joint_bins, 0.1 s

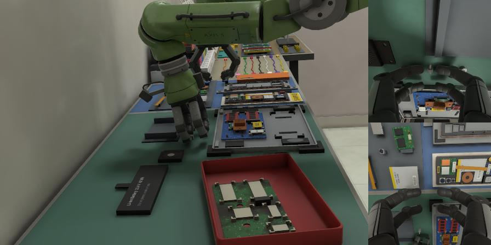R joints -7 -16 64 63 122 145 -51, 481 -153 75, 0 0 -100, -100 1 0, 28, tips 19 -22 131, 18 22 131, -18 22 131, -18 -22 130. L joints -10 10 50 33 133 134 -129, 513 109 5, -24 0 -97, 0 -100 0, 20, tips 18 18 131, 18 -18 131, -18 -18 131, -18 18 130. Torso joints 708. Base. Camera 419 1044 324, 12 -95 -29, -99 -10 -8

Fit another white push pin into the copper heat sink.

128 128 128 128 128 128 128 55 128 128 128 128 128 128 128 128 128 128 128 128 128 126 132 127 125 132 126 40 128 128 128 128 128 128 128 128 128 128 128 128 128 128 128 128
